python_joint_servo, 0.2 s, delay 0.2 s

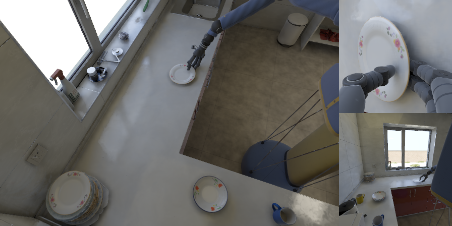R joints 74 55 -107 78 -24 14 -113, 907 -413 33, 40 48 -78, -50 -60 -62, 10, tips 0 -11 177, 15 22 179, -15 21 178. Torso joints 862. Base. Camera 811 732 1253, 12 -50 -86, -98 -20 -2
arm.servo_j([1.300, 0.968, -1.871, 1.363, -0.413, 0.240, -1.978])
arm.gripper.move(0.010)
arm.move_thumb(0.000, -0.011, 0.177)
arm.move_index(0.015, 0.022, 0.179)
arm.move_middle(-0.015, 0.021, 0.178)
torso.move(0.862)
base.move(0.000, 0.000, 0.000)

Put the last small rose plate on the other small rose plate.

arm.servo_j([1.107, 1.041, -1.747, 1.345, -0.052, 0.423, -1.992])
arm.gripper.move(0.000)
arm.move_thumb(0.000, 0.013, 0.163)
arm.move_index(0.015, -0.001, 0.169)
arm.move_middle(-0.015, -0.002, 0.170)
base.move(0.000, 0.000, 0.001)
